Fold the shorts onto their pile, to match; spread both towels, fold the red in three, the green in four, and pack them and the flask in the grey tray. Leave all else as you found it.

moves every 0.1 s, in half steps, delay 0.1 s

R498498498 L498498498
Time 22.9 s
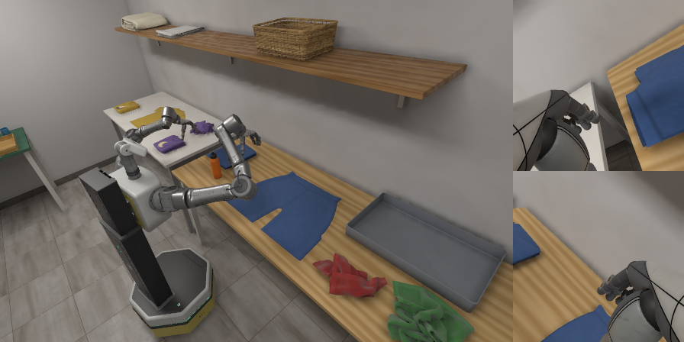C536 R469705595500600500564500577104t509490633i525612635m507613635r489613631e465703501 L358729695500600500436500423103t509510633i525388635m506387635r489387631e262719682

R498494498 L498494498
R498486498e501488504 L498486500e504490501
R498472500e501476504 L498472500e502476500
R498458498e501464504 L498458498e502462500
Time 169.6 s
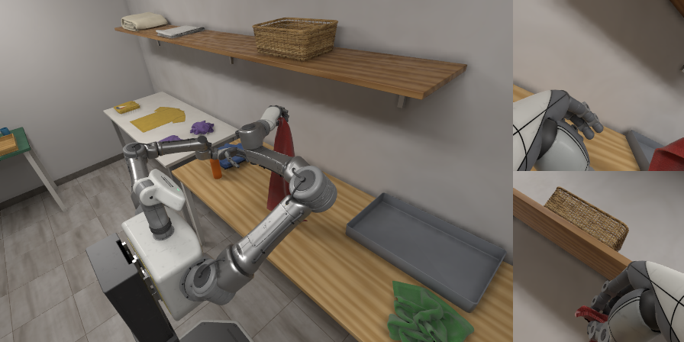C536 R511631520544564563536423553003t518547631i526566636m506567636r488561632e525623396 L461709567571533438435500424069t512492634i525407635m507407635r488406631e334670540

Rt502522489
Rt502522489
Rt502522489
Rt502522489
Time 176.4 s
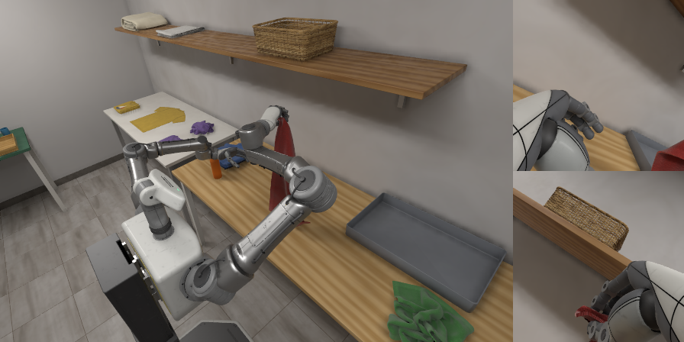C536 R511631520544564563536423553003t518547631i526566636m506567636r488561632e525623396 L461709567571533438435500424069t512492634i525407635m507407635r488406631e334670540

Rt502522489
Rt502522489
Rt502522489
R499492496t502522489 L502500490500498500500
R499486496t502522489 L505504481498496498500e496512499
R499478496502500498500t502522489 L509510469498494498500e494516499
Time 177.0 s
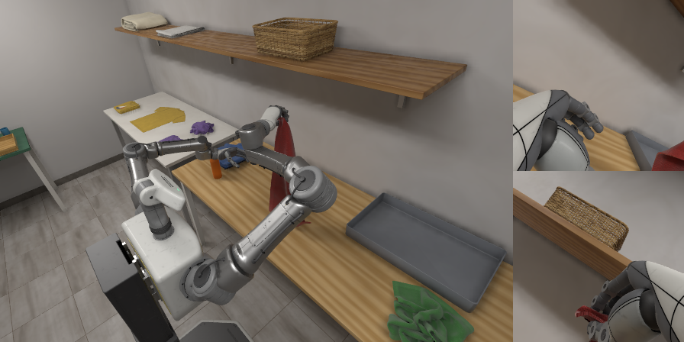C536 R511631520544564563536423553003t518547631i526566636m506567636r488561632e525623396 L461709566572533439435500424069t512492634i525407635m507407635r488406631e334670540

R499472494t502522489 L510514461498492498500t500499500e494514499
R499468494502500498500t502522489 L513512456499490496500i500501500e498506500
R499466494504500499500t502522489 L516514454499490496500m500501500r500501500e504504503
R499468496505500497500t502522489 L516514454498490498500
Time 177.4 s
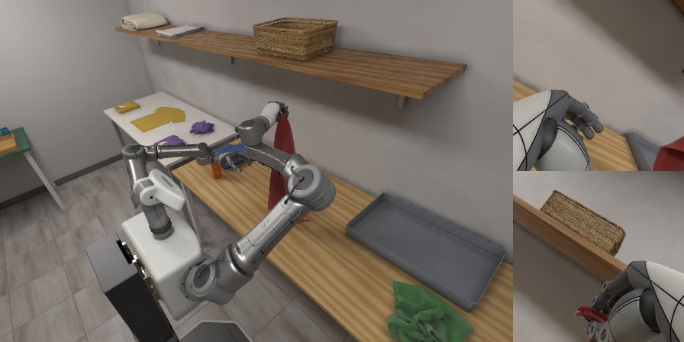C536 R511626519544564563536423552003t518547631i526566636m506567636r488561632e524622395 L464712560576530442439500421068t512491634i525407635m507407635r488406631e332672539

R501468496t502522489 L515514456496492497500
R501470496502498498500t502522489 L515514456497492495500t500499500
R499468496502498498500t502522489 L513516456499492496500i500501500m500501500e521492509
R499468496503500496500t502522489 L513514456499490496500t500497500i500503500e525484510
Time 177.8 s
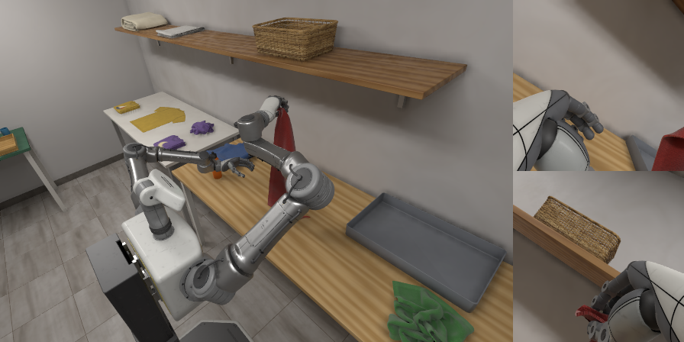C536 R511620519544562565535421551003t518547631i526566636m506567636r488561632e523620395 L467715552580527447444500417067t512491634i525408635m507407635r488407631e334671540

R499468496t502522489 L516512454499490496500t500499500i500501500r500501500e529488511
R499470496504500499500t502522489e490492500 L513516456498490498500
R499468496t502522489e492490501 L513514458498492498500
R499466494502500498500t502522489 L513514456498492498500
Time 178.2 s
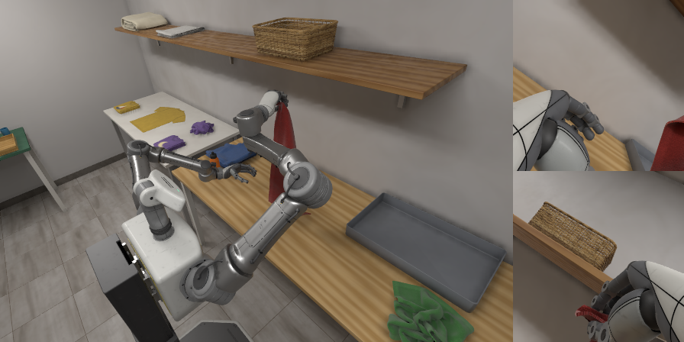C536 R511614520545560566534420550003t518548631i526566636m506567636r488561632e521618394 L471719543584524452450501413064t512489634i525409635m507408635r488408631e338668541

R499470494503500496500t502522489i496480492 L516516454496492497500m500501500r500501500
R499468496t502522489 L515514456498492498500
R501470496502500498500t502522489 L515514458498492498500
R499474496502500498500t502522490 L512512461498492498500
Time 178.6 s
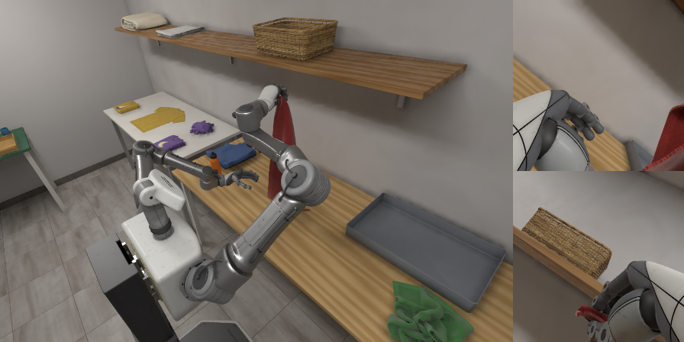C536 R511608519546558567533419548003t518548631i525566636m506567636r488560632e520616394 L474722535588522457456500410064t512489634i525409635m507409635r488408631e343671544

R499480496t502522490 L509508471498494498500
R499486496t502522490 L505504483
Rt502522489
Rt502522489r500498500
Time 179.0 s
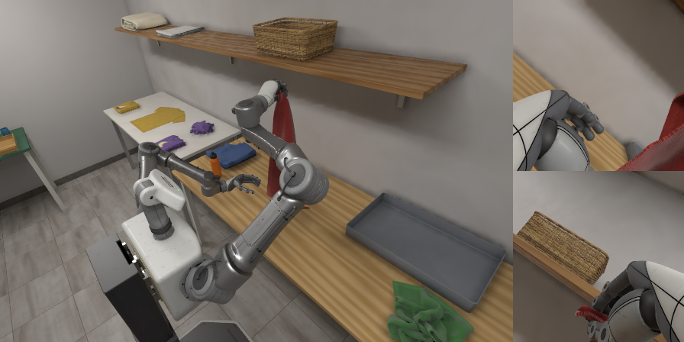C536 R511604520546558567532418548003t518548631i525567636m506567636r488560632e519615394 L476724530590520461460500408064t512490634i525409635m507409635r488409631e348674546

Rt502522489
Rt502522490m500488495
Rt502522489
Rt502522489 L501496496
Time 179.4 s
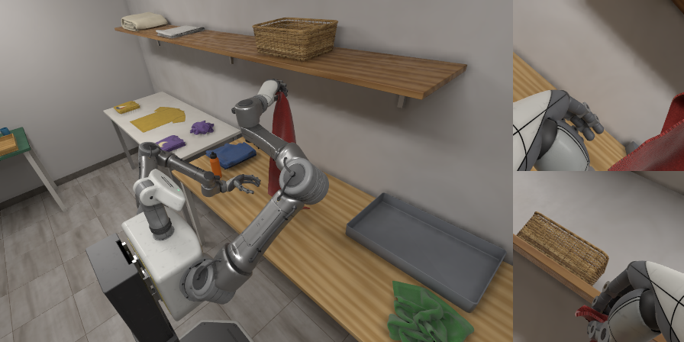C536 R511604520546558567532418548003t518548631i525567636m506567636r488560632e519615394 L476724530590520461460500408064t512490634i525409635m507409635r488409631e348674546

R501498494t502522489 L503496496
Rt502522489
R499496494t502522489 L501498496
Rt502522489
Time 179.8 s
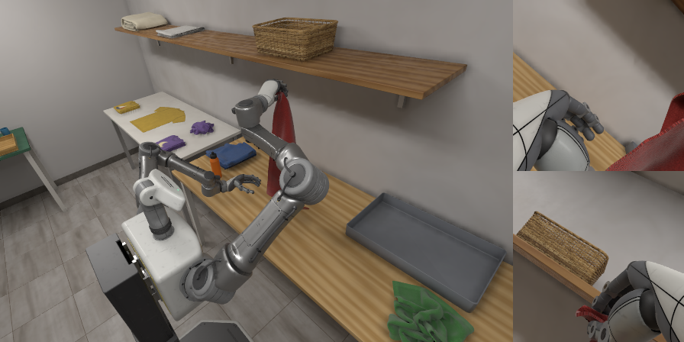C536 R511604519546558567532418548003t518548631i525567636m507567637r488559632e519615394 L476724529590520460460500408064t512490634i525409635m507409635r488409631e348674546

Rt502522489
Rt502522489
Rt502522489
Rt502522489
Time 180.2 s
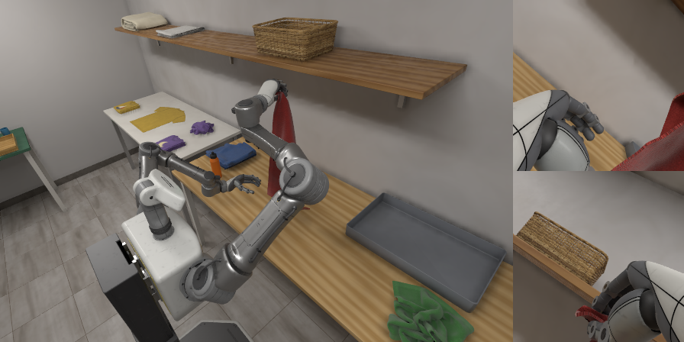C536 R511604519546558567532418548003t518548631i525567636m507567637r488559632e519615394 L476724529590520460460500408064t512490634i525409635m507409635r488409631e348674546

Rt502522489
Rt502522489
Rt502522489
Rt502522489
Rt502522489
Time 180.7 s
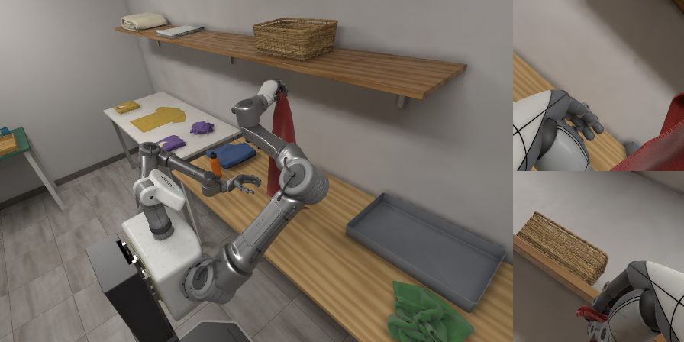C536 R511604519546558567532418548003t518548631i525567636m507567637r488559632e519615394 L476724529590520460460500409064t512490634i525409635m507409635r488409631e348674546

Rt502522489
Rt502522489
Rt502522489
Rt502522489
Rt502522489
Rt502522489
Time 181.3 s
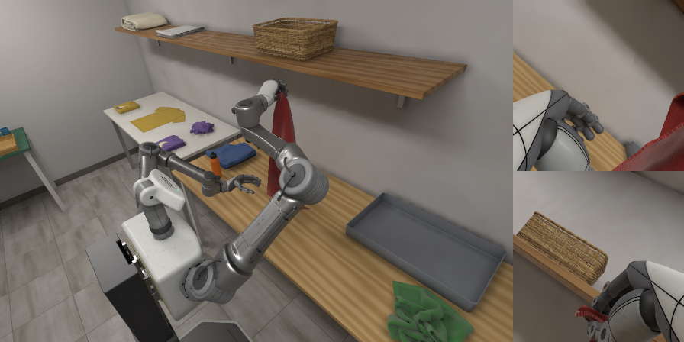C536 R511604519546558567532418548003t518548631i525567636m507567637r488559632e519615394 L476724529590520460460500409064t512490634i525409635m507409635r488409631e348674546

Rt502522489
Rt502522489
Rt502522489
Rt502522489
Rt502522489 Li500501500m500501500r500501500
Rt502522489 L507498497500502498500t500498500i500502500
Rt502522489 L515500496500506498500t500493500i500505500m500502500r500503500
Rt502522489 L527502496500512500500t500498500i500502500m500502500
Rt502522489 L535504496500516500500t500497500i500503500r500503500
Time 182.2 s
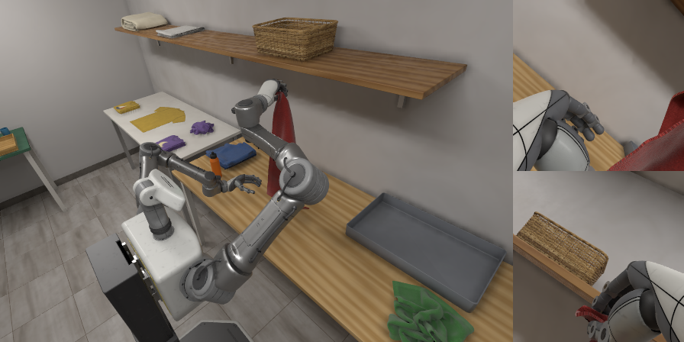C536 R511604519546558567532418548003t518548631i525567636m507567637r488559632e519615394 L477724529589520459458500409061t512488634i525411635m507410635r488410631e349675546

Rt502522489 L538504492500518500500t500489499i500507500m500505500
Rt502522489 L536506488500516500500t500498500i500502500m500502500r500502500
Rt502522489 L535504483502510500500r500503500e539502510
R499498494t502522489 L533504481t500501500i500501500m500501500r500501500e551496510
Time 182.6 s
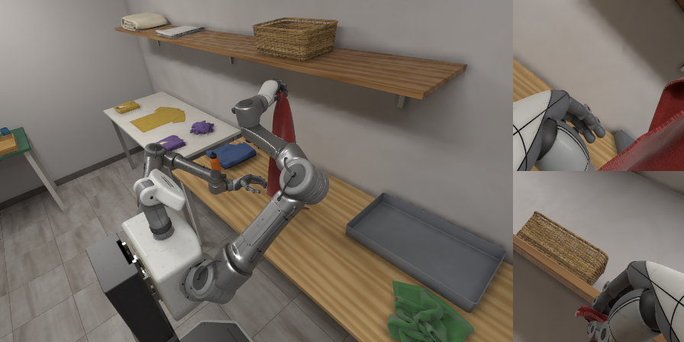C536 R511604519546558567532418548003t518548631i525567636m507567637r488559632e519615394 L485725528583520448447500415048t514480634i525417635m506414635r488413631e354678548

Rt502522489 L532504477i500503500m500505500r500504500e547494510
Rt502522489 L530506477t500494499m500502500r500504500
Rt502522489 L526504480t500500501i500501500r500501500
Rt502522489 L519504483t500499500i500501500m500502500r500502500
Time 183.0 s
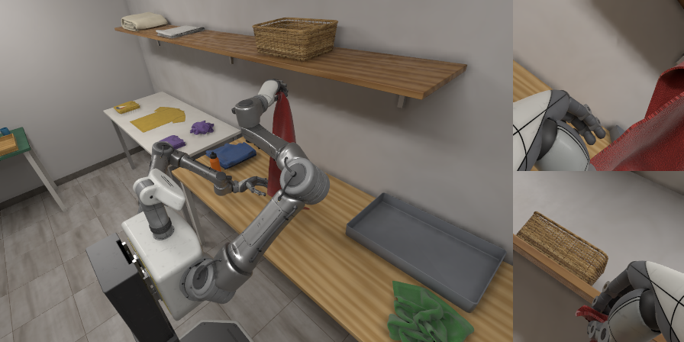C536 R511604519546558567532418548003t518548631i525567636m507567637r488559632e519615394 L492727524582520447446500416046t514480634i525418635m506417635r488417631e363678550

Rt502522489 L510500487500500500500t500493499i500505499m500504499
Rt502522489 Lt500499500i500501500m500501500r500501500
Rt502522489 Lt500501500m500501500r500501500
Rt502522489 Lt500501501i500501501m500502501r500503500
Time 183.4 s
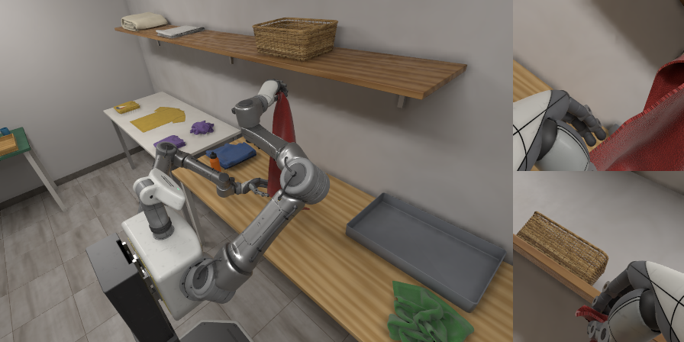C536 R511604519546558567532418548003t518548631i525567636m507567637r488559632e519615394 L494728522583520447446500416039t514476634i525421635m506419635r488418631e367679551

Rt502522489 Lt500498500i500501500m500501500r500504500
Rt502522489 Lt501489498i500506499m500502499r500503500
Rt502522489 Lt500499500i500501500m500502500
Rt502522489 Lt500494499i500504500m500503500r500503500
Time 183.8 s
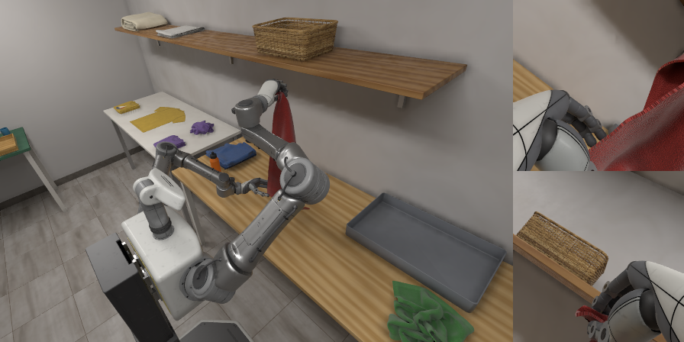C536 R511604519546558567532418548003t518548631i525567636m507567637r488559632e519615394 L494728522583520447446500416037t514475634i525422635m506420635r489422631e367679551

Rt502522489 Lt499503501i500499501m500500501r500501500
Rt502522489 Lt500500501i500502500m500502500r500502500
Rt502522489 Lt500496499i500503499m500502499r500501500
Rt502522489 Lt501485497i499509498m500506499r500504500
Rt502522489 Lt500498500i500502500m500502500r500502500
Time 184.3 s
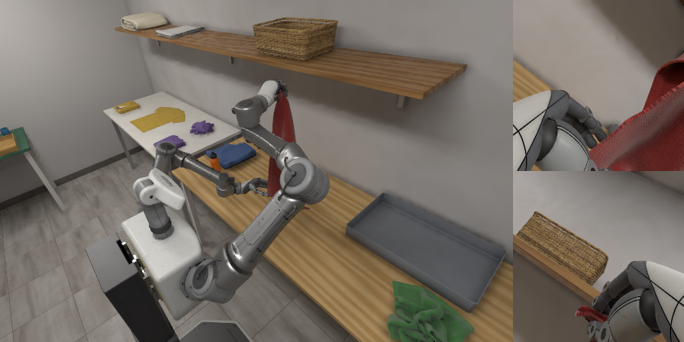C536 R511604519546558567532418548003t518548631i525567636m507567637r488559632e519615394 L494728522583520447446500416032t515472634i525425635m506423635r489424631e367679551

Rt502522489 Li500501501m500504501r500503500
Rt502522489 Lt500497499i500502500m500502500
Rt502522489 Lt500502500i500499500m500501500r500501500
Rt502522489 Lt500499500i500502500m500502500r500503500
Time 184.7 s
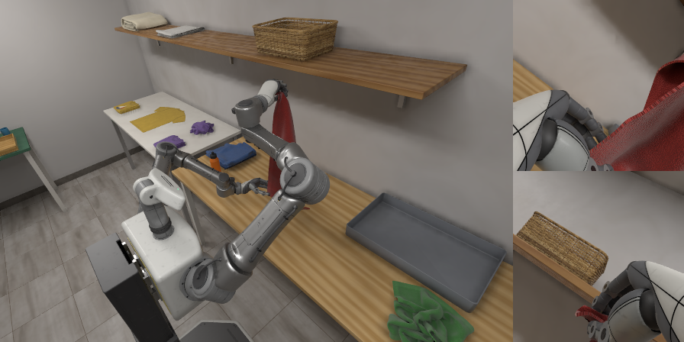C536 R511604519546558567532418548003t518548631i525567636m507567637r488559632e519615394 L494728522583520447446500416023t516468634i524429635m506428635r489427631e367679551

Rt502522489 Lt499500500m500501500r500503500
Rt502522489 Lt501487496i499508498m500504498
Rt502522489 Lt500501501i500501500m500502500
Rt502522489 Lt500498500i500502500m500501500
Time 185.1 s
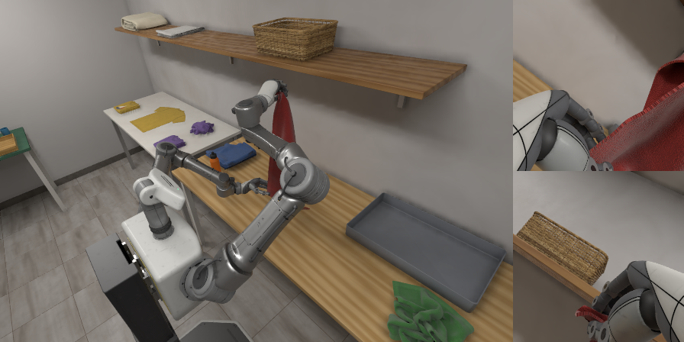C536 R511604519546558567532418548003t518548631i525567636m507567637r488559632e519615394 L494728522583520447446500416017t516464633i524432635m506430635r489430631e367679551

Rt502522489 Lt498509502i501496501m500498501
Rt502522489 Lt499504501i501498501m500500501
Rt502522489 Lt500501501i500501500m500502500r500502500
Rt502522489 Lt500499500i500501500m501500500r500503500
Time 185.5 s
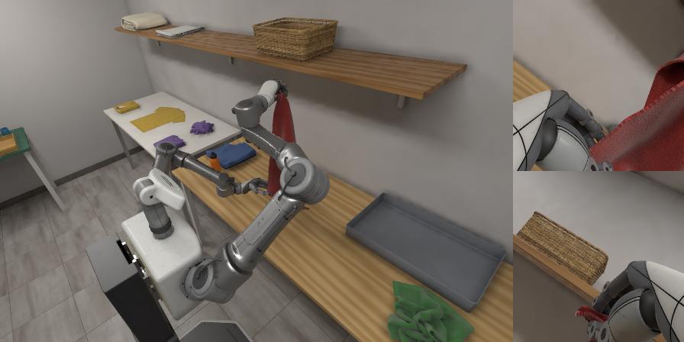C536 R511604519546558567532418548003t518548631i525567636m507567637r488559632e519615394 L494728522583520447446500416020t516467634i525431635m506430635r489431631e367679551

Rt502522489 Lt501489497i499506498m500503499
Rt502522489 Lt500499500i500501500m500502500
Rt502522489 Lt500495499i500502500
Rt502522489 Lt501488496i499506498m500503498
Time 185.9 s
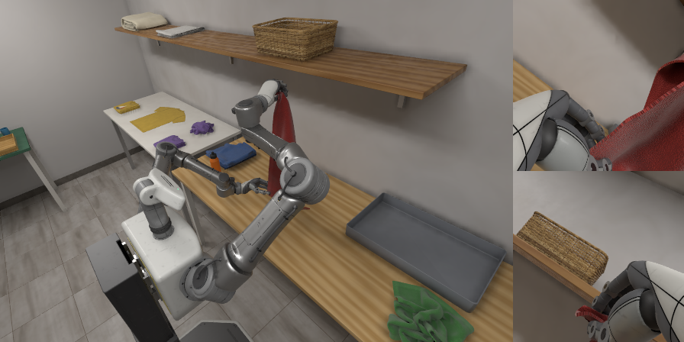C536 R511604519546558567532418548003t518548631i525567636m507567637r488559632e519615394 L494728522583520447446500416010t517461633i524435634m507433635r489433631e367679551

Rt502522489 Lt499504501i500499500m500500501
Rt502522489 Lt499502501i500499500m500501500r500502500
Rt502522489 Lt500494498i500504499m500503499r500505500
Rt502522489 Lt502477491i499513496m500507497
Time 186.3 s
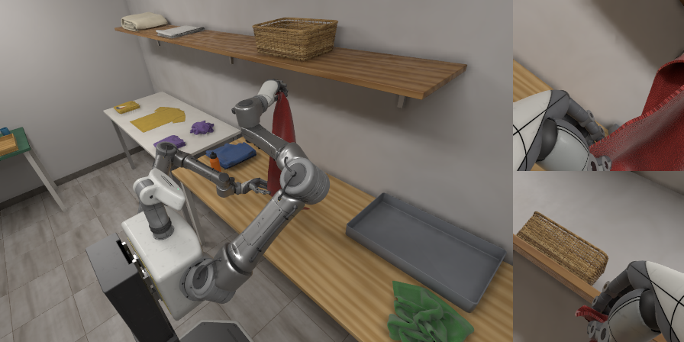C536 R511604519546558567532418548003t518548631i525567636m507567637r488559632e519615394 L494728522583520447446500416010t517461633i524436634m507434635r489434631e367679551

Rt502522489 Lt499505502i501496502m500499501r500501500
Rt502522489 Lt498509503i500495502m500500502
Rt502522489 Lt500496499i499502499m500500501r500502500
Rt502522489 Lt502480493i498512496m500506498
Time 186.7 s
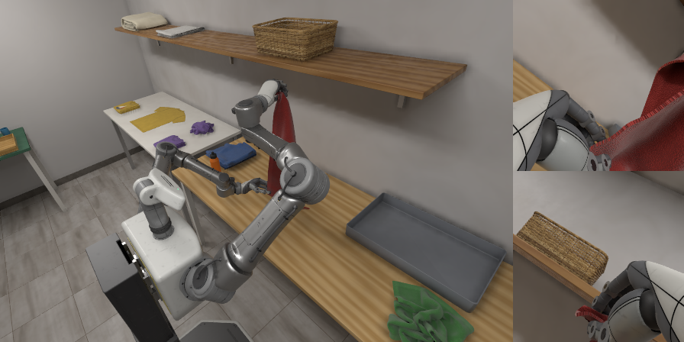C536 R511604519546558567532418548003t518548631i525567636m507567637r488559632e519615394 L494728522583520447446500416008t517460634i525435635m507436635r489437631e367679551

Rt502522489 Lt502479492i499512496r500503500
Rt502522489 Lt499507502i501496501m500501500
Rt502522489 Lm500503501r500504500
Rt502522489 Li500496501r500505500
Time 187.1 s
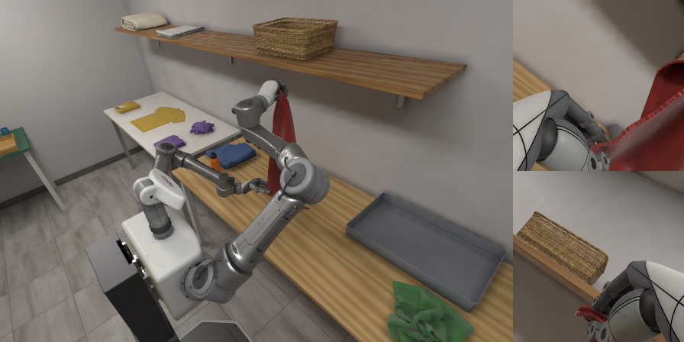C536 R511604519546558567532418548003t518548631i525567636m507567637r488559632e519615394 L494728522583520447446500416001t518455632i525438634m507438634r489440631e367679551

Rt502522489 Lm500504501r500505500
Rt502522489 Lm500505500r500505500
Rt502522489 Lm500506500r500504500
Rt502522489 Lm500506499
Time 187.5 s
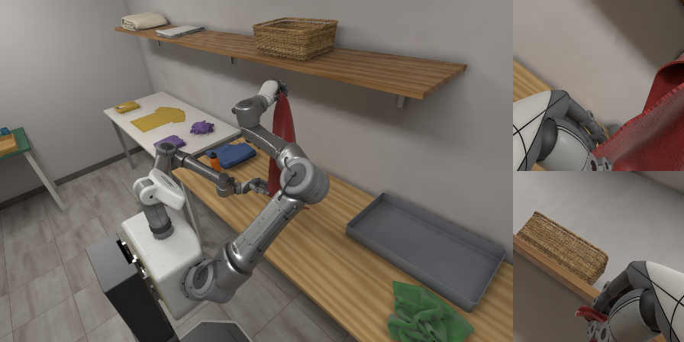C536 R511604519546558567532418548003t518548631i525567636m507567637r488559632e519615394 L494728522583520447446500416007t516462634i525434635m507443636r489446631e367679551

Rt502522489 Lt501491498i500505499m499502499r500498500
Rt502522489 Lt502478492i499512496m499505496
Rt502522489 Lt504467486i498517494m499508495
Rt502522489 Lt503471486i498514494
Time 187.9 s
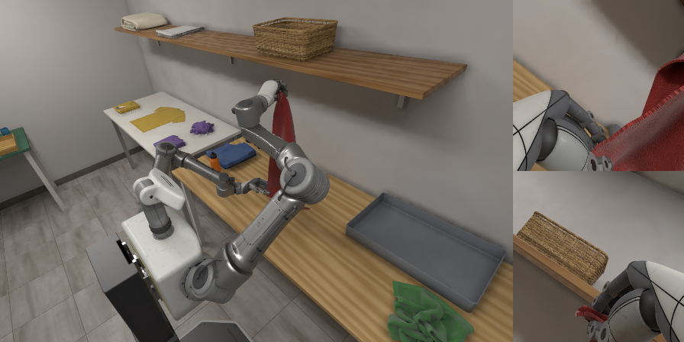C536 R511604519546558567532418548003t518548631i525567636m507567637r488559632e519615394 L494728522583520447446500416000t517458633i525439634m506445636r489446631e367679551

Rt502522489 Lt503472487
Rt502522489 Lt503472487m499511495r500501500
Rt502522489 Lt503472487
Rt502522489 Lt503472486i497514494m499512494
